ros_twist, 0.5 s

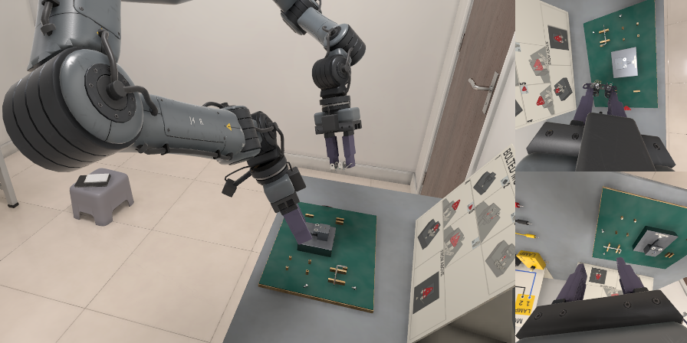R 339 -182 161, 48 0 -88, -28 95 -16, 56. L 407 36 203, 25 -32 -91, -87 34 -36, 30. Base. Camera 380 -804 629, -18 85 -49, 97 22 3

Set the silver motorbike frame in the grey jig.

right_twist: {linear: {x: 0.001, y: 0.075, z: 0.038}, angular: {x: 0.00, y: -0.44, z: 0.30}}
right_gripper: {position: 0.056}
left_twist: {linear: {x: -0.005, y: -0.024, z: 0.026}, angular: {x: -0.05, y: -0.03, z: -0.50}}
left_gripper: {position: 0.000}
cmd_vel: {linear: {x: 0.000, y: 0.000}, angular: {z: 0.000}}
